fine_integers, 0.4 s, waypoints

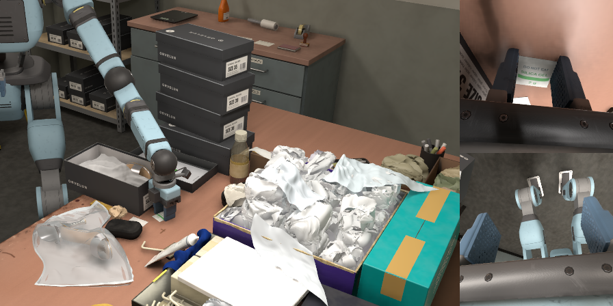R 508 44 348, 0 0 -100, 0 -100 0, 94. L 718 540 12, 0 0 -100, 87 49 0, 39. Camera 2137 363 963, -86 23 -46, 23 97 4
50849,4441,34847,-31408,3,-13,9400,71804,53960,1202,-15916,-27082,13,3894

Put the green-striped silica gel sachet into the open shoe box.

50915,4456,34793,-31416,3,1,9400,71688,53949,2042,-15869,-27018,26,3333
